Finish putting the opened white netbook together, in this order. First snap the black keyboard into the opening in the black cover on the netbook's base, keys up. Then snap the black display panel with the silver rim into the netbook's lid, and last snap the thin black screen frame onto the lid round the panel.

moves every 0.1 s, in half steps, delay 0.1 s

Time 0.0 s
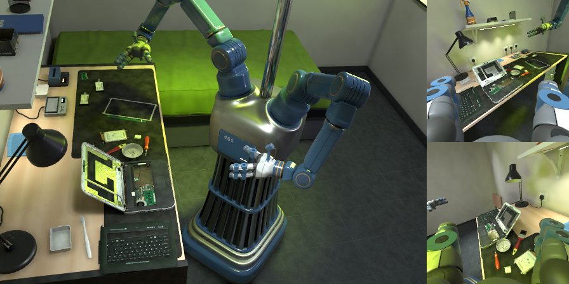C541 R440737650490512401405529513115t500428616i515570617m485570617e485668684 L551744517408511536538511592114t500572616i515429617m485429617e624669524

hold
R500502500 L500502500
R500512500e500512500 L500512500e500512500
R500524500e500524500 L500524500e500524500
R500534500e500534500 L500534500e500534500
R500542500e499540502 L500540500e501540498
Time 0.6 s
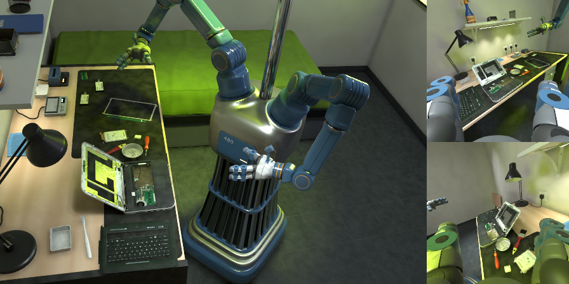C541 R440740650490512401405529513115t500428616i515570617m485570617e485670684 L551747517408511536538511592114t500572616i515429617m485429617e624672524

R502548501e496546503 L502548501e500546496
R502544501e499542502 L502544501e499544497
R500538500e500540500 L500540500e500540500
R500538500e501538498 L500538500e499538502
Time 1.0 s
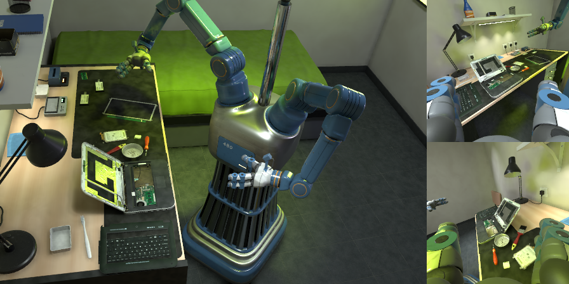C541 R440750650490512401405530513115t500428616i515570617m485570617e484680684 L551757517408511536538511592114t500572616i515429617m485429617e624681523

R499540502e500540500 L500540500e500540500
R500540500e500542500 L500540500e500540500
R500542500e500542500 L500542500e500542500
R500542500e500542500 L500542500e500542500
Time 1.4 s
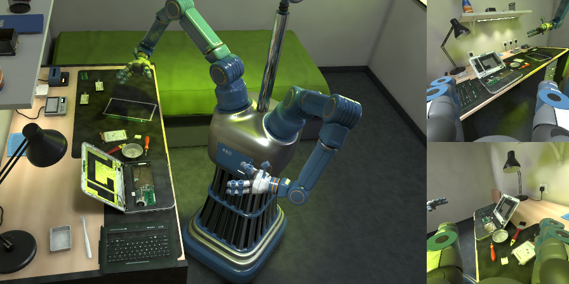C541 R440759650490512401405529513115t500428616i515570617m485570617e484689684 L551766516408511536538511592114t500572616i515429617m485429617e624690523

R500538500e501540498 L500538500e502540501
R500538500e501538498 L500538500e501538503
R502542501e500542500 L502542501e500542500
R502542501e500542500 L499540502e500542500
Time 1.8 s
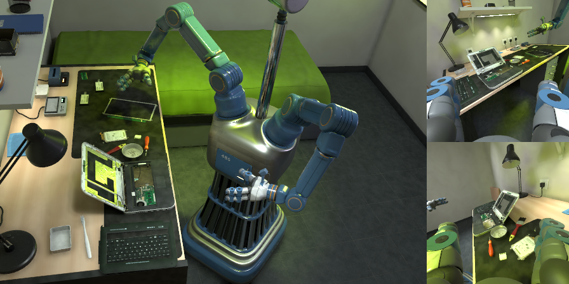C541 R440768650490512401405529513115t500428616i515570617m485570617e484698684 L551775516408511536538511592114t500572616i515429617m485429617e624699523

R500540500e500540500 L499540502e500540500
R500538500e500538500 L500538500e500538500
R500538500e500538500 L500538500e500538500
R500538500e500538500 L500538500e500538500
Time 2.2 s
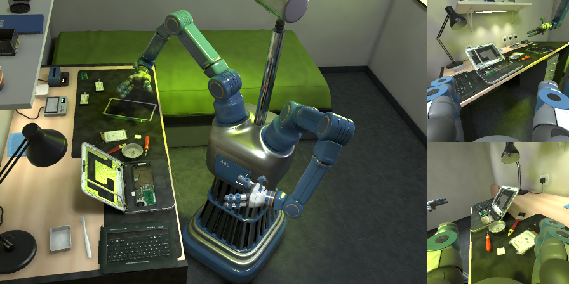C541 R440777650490512401405529513115t500428616i515570617m485570617e484707684 L551784517408511536538511592114t500572616i515429617m485429617e624708523

R500532500e503536499 L502534501e501534503
R500524500e506528496 L502524501e501526507
R501512503e504516497 L500512500e499514506
L500502500
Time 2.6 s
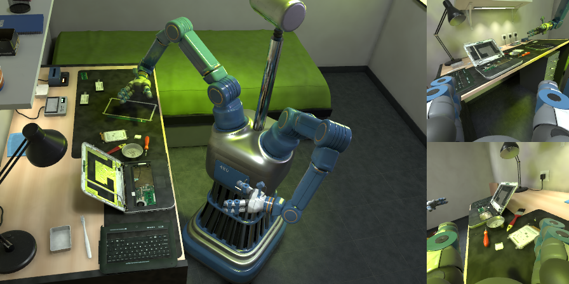C541 R440784650490512401405529513115t500428616i515570617m485570617e485714684 L551791517408511536538511592114t500572616i515429617m485429617e624716524

R500500500
hold
hold
L493502496501498498500i500501500m500501500
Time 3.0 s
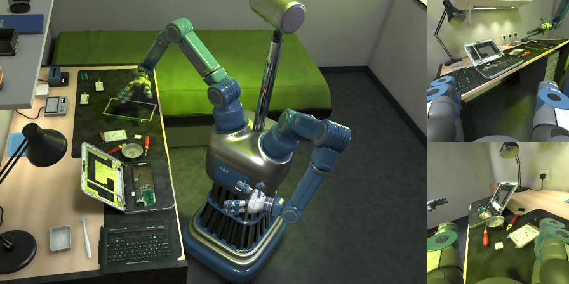C541 R440785650490512401405529513115t500428616i515570617m485570617e485715684 L551791517408511536538511592114t500572616i515429617m485429617e624716524

L454506484502488487500t500495500i500506500m500506500
L415510469505476476500t500488500i500512500m500512500
L395510464507470472500t500488500i500511500m500511500
L394510461508468470500t500490499i500511499m500511499
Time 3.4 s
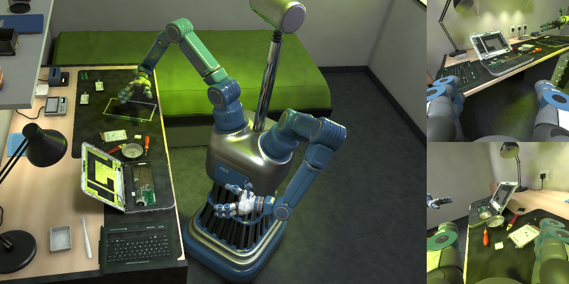C541 R440785650490512401405529513115t500428616i515570617m485570617e485715684 L539793512406521526528505596104t500564617i515438618m485438618e620715524

L396512462507468472500t500490499i500511499m500511499
L394512461506466474500t500489500i500511500m500511500
L393512460506464474500t500497500i500503500m500503500
L393510460506464474500t500485500i500512500m500512500
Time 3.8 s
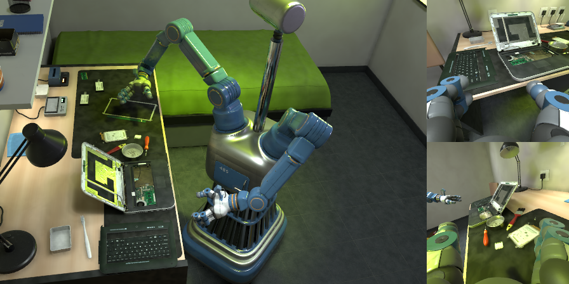C541 R440785650490512401405529513115t500428616i515570617m485570617e485715684 L516795503408539505504496600080t500553616i515450617m485450617e608713525

L394510461505464476500t500496500i500504500m500504500
L394510461504462478500t500499500i500501500m500501500
L394512461504462478500t500501500i500499500m500499500
L394512461504462479500
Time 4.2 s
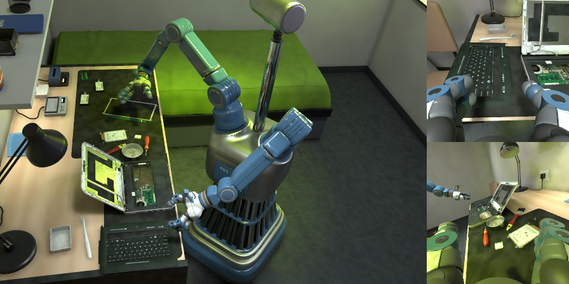C541 R440785650490512401405529513115t500428616i515570617m485570617e485715684 L493798495418555484476493597070t500548616i515454617m485454617e591714528

L393512460503460481500
L392510462500460482500
L399508465499462484500
L404506468500464487500
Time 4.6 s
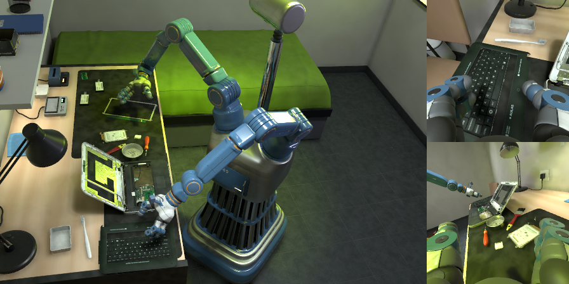C541 R440785650490512401405529513115t500428616i515570617m485570617e485715684 L470801487434566464449497586071t500547616i515454617m485454617e565721537

L433504478500474491500
L471502490
L495498497498496499500
hold
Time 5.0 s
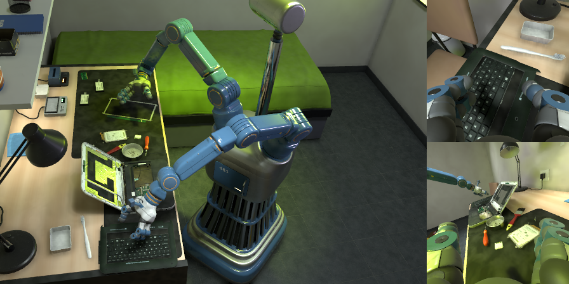C541 R439785650490512401405529513115t500428616i515570617m485570617e485715684 L459802483444570455437499578070t500547616i515454617m485454617e551734543

hold
L498518499
L498542499
L496552498
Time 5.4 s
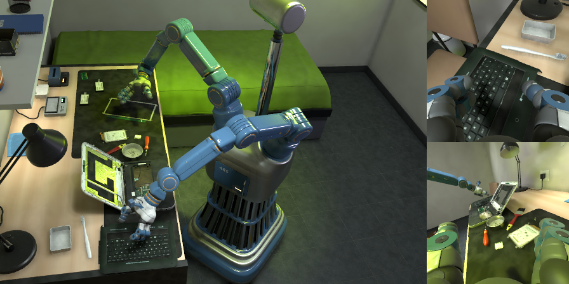C541 R440785650490512401405529513115t500428616i515570617m485570617e485715684 L458804483444570455437500577070t500547616i515454617m485454617e550735543

L496546498
L498536499
L500524500
L509512504
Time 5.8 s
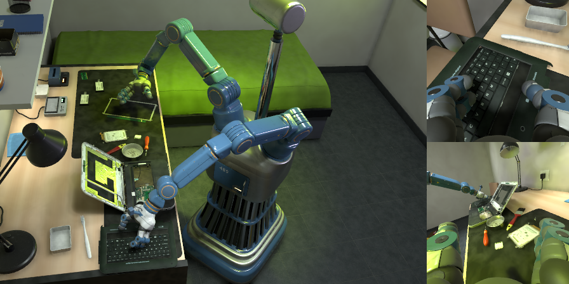C541 R440785650490512401405529513115t500428616i515570617m485570617e485715684 L458814482444570455437500577070t500547616i515454617m485454617e548742543

L523506512
L533502514500498500500m498500500
L538500514
L538500514500498500500
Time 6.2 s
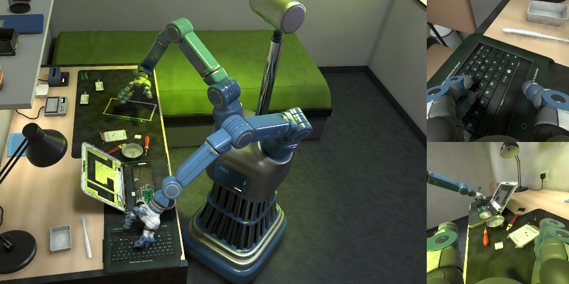C541 R440785650490512401405529513115t500428616i515570617m485570617e485715684 L463815485444569454436500577070t500547616i515454617m487454617e547737546

L538500514m496500500
L537500516500496500500
L535500515m496500500
L535500515m496500500
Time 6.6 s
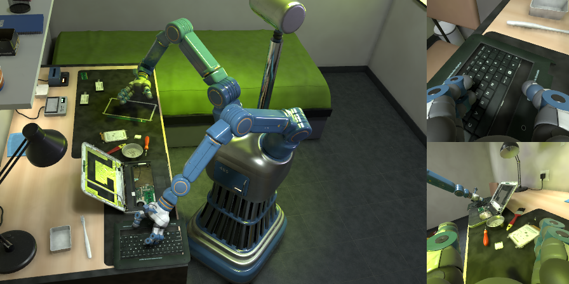C541 R440785650490512401405529513115t500428616i515570617m485570617e485715684 L471815488445569453435500576070t500547616i515454617m486455617e546730553

L536500513503498499500m496500500
L536502513503496499500m495500500
L535502515
L537502516500498500500m495499500e489488537
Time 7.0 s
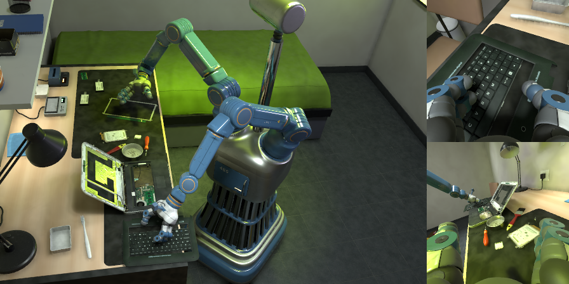C541 R440785650490512401405529513115t500428616i515570617m485570617e485715684 L478815491446569452434500575070t500547616i515454617m486455617e545725558

L538500514500498500500e489490537
L537502516500496500500e495488529
L535502515e498488521
L526502511m495498500e499492515
